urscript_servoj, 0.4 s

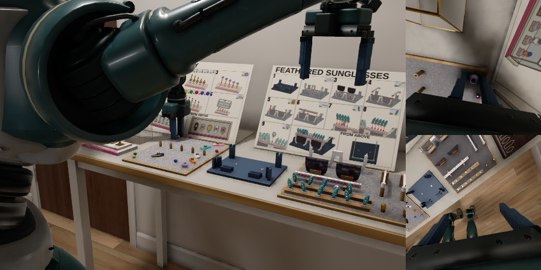R joints 125 44 -110 85 -66 98 -141, 489 -257 297, 0 0 -100, 0 -100 0, 110. L joints 84 51 -99 73 -90 76 -47, 537 362 21, 0 0 -100, 94 35 0, 30. Torso joints 330. Base. Camera -120 -647 376, 58 76 -28, 79 -61 1
servoj([2.1869, 0.7622, -1.9159, 1.4909, -1.1456, 1.7037, -2.4613]) # right
rq_move(0) # right
servoj([1.4691, 0.8860, -1.7253, 1.2770, -1.5639, 1.3249, -0.8171]) # left
rq_move(186) # left
set_torso([0.330])
set_base([0.000, 0.000, 0.0000])

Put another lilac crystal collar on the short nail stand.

servoj([1.4711, 0.8867, -1.7249, 1.2782, -1.5636, 1.3274, -0.8164]) # left
rq_move(230) # left
set_base([0.000, 0.000, 0.0001])
